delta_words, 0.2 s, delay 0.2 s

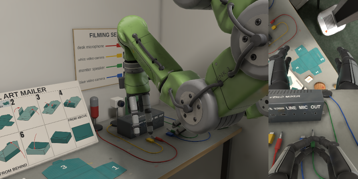R 204 480 1135, -47 71 51, 74 0 67, 0, tips 18 -5 145, 18 4 145, -18 7 146, -18 -10 147. L 14 267 710, 8 99 10, 13 9 -99, 126, tips 18 74 147, 18 -74 147, -18 -74 147, -18 74 147. Base. Camera 507, 0 24 97, 100 0 0

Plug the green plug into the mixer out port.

R right 1 up 17 away 1 ccw 1 tipright 1 open 1t500526483i500462471m500459469r500543469 L away 1 B500500500
